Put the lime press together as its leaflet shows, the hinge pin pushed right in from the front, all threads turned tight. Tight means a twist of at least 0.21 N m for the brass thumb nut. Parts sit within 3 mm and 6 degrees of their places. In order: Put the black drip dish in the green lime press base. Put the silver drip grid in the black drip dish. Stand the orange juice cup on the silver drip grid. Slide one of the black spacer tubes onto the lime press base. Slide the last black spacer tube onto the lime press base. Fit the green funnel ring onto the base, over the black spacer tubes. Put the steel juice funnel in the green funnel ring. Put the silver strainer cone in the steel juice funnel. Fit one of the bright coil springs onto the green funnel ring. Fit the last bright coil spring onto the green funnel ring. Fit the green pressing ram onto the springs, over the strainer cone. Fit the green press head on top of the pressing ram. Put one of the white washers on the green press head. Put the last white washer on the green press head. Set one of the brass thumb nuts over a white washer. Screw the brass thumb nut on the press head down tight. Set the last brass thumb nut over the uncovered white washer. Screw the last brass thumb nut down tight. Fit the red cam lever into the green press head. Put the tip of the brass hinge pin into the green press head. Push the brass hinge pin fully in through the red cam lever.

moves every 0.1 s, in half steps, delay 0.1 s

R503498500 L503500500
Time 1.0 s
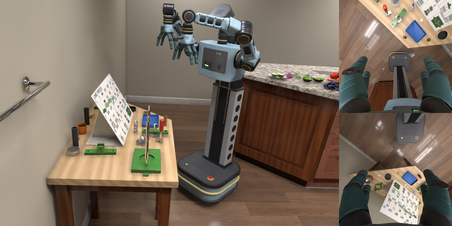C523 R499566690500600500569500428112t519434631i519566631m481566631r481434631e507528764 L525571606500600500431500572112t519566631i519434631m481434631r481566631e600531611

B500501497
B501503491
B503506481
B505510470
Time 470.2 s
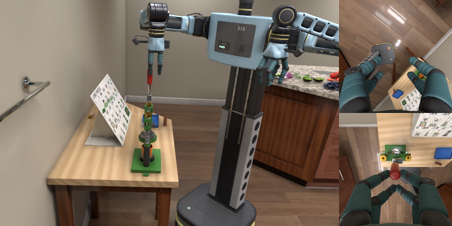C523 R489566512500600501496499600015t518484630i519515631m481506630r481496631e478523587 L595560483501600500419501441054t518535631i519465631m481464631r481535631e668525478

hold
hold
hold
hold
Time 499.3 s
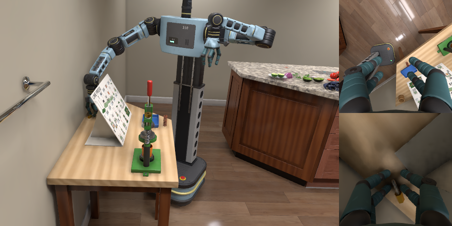C523 R392670636504600505579500438019t519482631i519518631m481518631r481482631e418573692 L559572603501600500437501422054t518535631i519465631m481464631r481535631e632537617

hold
hold
hold
hold
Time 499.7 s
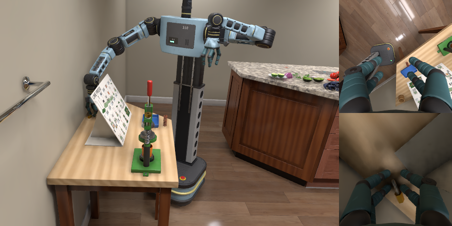C523 R392670636504600505579500438019t519482631i519518631m481518631r481482631e418573692 L559572603501600500437501422054t518535631i519465631m481464631r481535631e631537617

hold
Rt500502500i500498500m500498500r500502500
Rt500505500i500495500m500496500r500505500
Rt500505500m500496500
Rt500505500i500495500m500496500r500505500
Rt500505500i500495500m500496500r500505500
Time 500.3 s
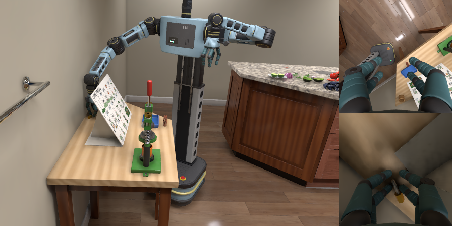C523 R392670636504600505579500439012t519486631i519514631m481515631r481486631e418573692 L559572603501600500437501422054t518535631i519465631m481464631r481535631e632537617

Rt500505500i500495500m500496500r500505500
Rt500505500i500495500m500496500r500505500
Rt500505500i500495500m500501500r500499500
Rt500501499i500499499m500498499r500502499
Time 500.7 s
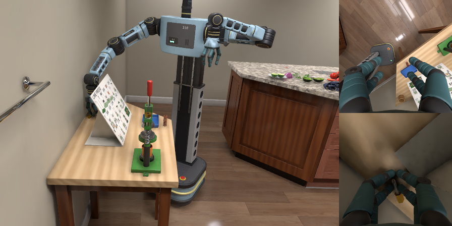C523 R392670636504600505579500439000t519492631i519509631m481512631r481489631e418573692 L559572603501600500437501422054t518535631i519465631m481464631r481535631e632537617

Rt500503498i500495497m500493497r500507497
Rt500502498
Rt500504498i500493496m500490496r500509496
Rt500502499i500497499m500495498r500505498
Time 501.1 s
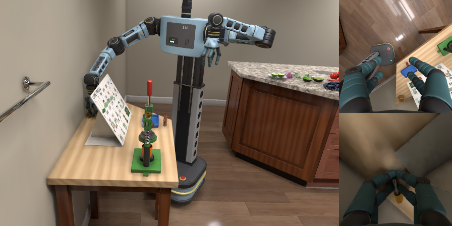C523 R392670636504600505579500439000t519494630i519507630m481511631r481490631e418573692 L559572603501600500437501422054t518535631i519465631m481464631r481535631e632537617

hold
hold
hold
R502498511
R503496521
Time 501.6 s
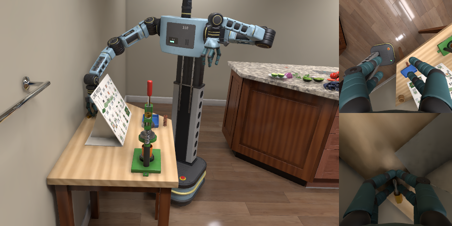C523 R392670636504600505579500439000t519494630i519507630m481511631r481491631e418573692 L559572603501600500437501422054t518535631i519465631m481464631r481535631e632537617

R504496537500498500500
R504496545
R505498553500496500500
R505498555500494500500
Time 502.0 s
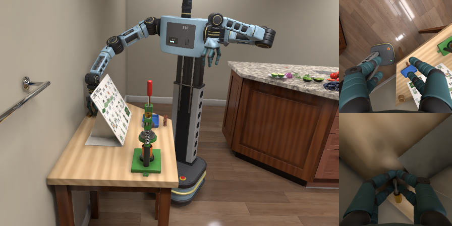C523 R393670640503600505579500439000t519494630i519507630m481511631r481491631e415572697 L559572603501600500437501422054t518535631i519465631m481464631r481535631e632537617

R509500557500494500500
R512500557500494500500
R513498556500492500500
R515498554500492500500
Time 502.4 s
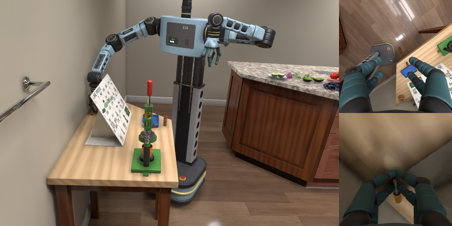C523 R394670649503600505581501441000t519494630i519507630m481511631r481491631e412570705 L559572603501600500437501422054t518535631i519465631m481464631r481535631e632537617

R516498553501490499500
R519500553501490499500
R521498552501490499500
R523498552500490500500
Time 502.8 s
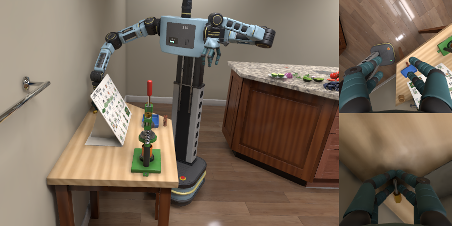C523 R396670657502600505584501445000t519494630i519507630m481511631r481491631e410567712 L559572603501600500437501422054t518535631i519465631m481464631r481535631e631537617

R523498552499492499500
R522500553499492499500
R522500553500490497500
R522500553501490499500
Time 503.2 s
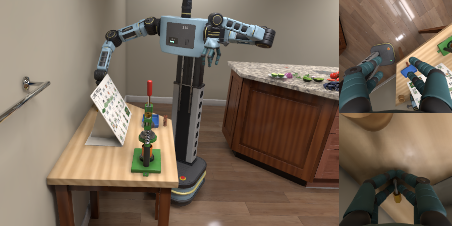C523 R399670665502600505586501450000t519494630i519507630m481511631r481491631e409564719 L559572603501600500437501422054t518535631i519465631m481464631r481535631e631537617

R523498552500490500500
R522498548500492500500
R517498536500494500500t500498500i500500499m500498499r500501499
Rt500492501i500507500m500504500r500495500
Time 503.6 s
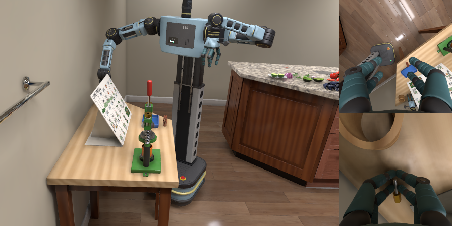C523 R402670672502600505589501454000t519494630i519507630m481511631r481491631e409562725 L559572603501600500437501422054t518535631i519465631m481464631r481535631e631537617

Rt500488501i500511501m500507500r500491500
Ri500511501m500508500r500491500
hold
Rt500498500i500503500m500502500
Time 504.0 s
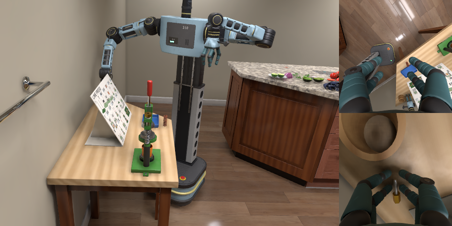C523 R404670675502600505590500456017t519483631i519516631m481517631r481484631e409561726 L559572603501600500437501422054t518535631i519465631m481464631r481535631e631537617

hold
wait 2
R501490501
R501482501
R500480503
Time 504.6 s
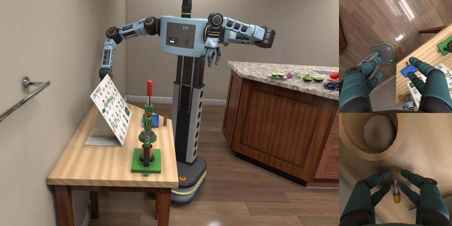C523 R404669675502600505590500456022t519481631i519519631m481519631r481481631e409561726 L559572603501600500437501422054t518535631i519465631m481464631r481535631e631537617

hold
R501494501
hold
hold
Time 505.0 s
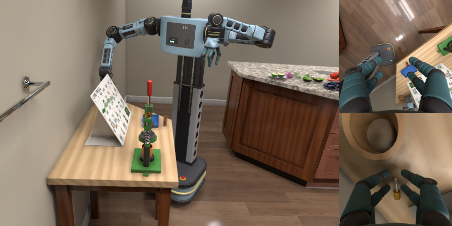C523 R404667675502600505590500456022t519481631i519519631m481519631r481481631e409559728 L559572603501600500437501422054t518535631i519465631m481464631r481535631e631537617

hold
Rt500499500m500501500
Rt500493502i500507502m500507502r500494502
Rt500478504i500522504m500522504r500478504
Rt500467502i500537502m500537502r500463502
Rt500462497i500539498m500539498r500461498
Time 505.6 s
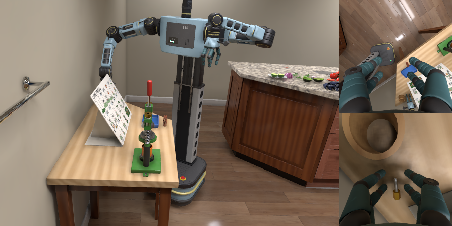C523 R404667675502600505590500456049t519466635i519531634m481532634r481468634e409560727 L559572603501600500437501422054t518535631i519465631m481464631r481535631e631537617

Ri500528496m500528496r500472496
Rm500515497r500485497
hold
hold
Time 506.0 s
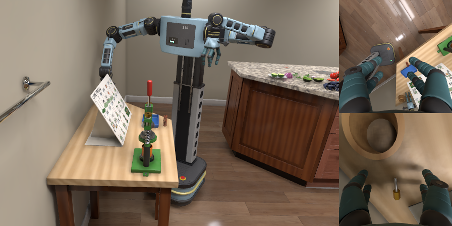C523 R404667675502600505590500456112t519435631i519564632m481565631r481435631e409560727 L559572603501600500437501422054t518535631i519465631m481464631r481535631e631537617

R503486500500490500500t500505500i500495500m500494500r500506500
R504474499500478500500t500512500i500488500m500488500r500512500
R507464499500458500500t500512500m500489500r500511500
R510464496500442500500t500511500i500490500m500489500r500510500
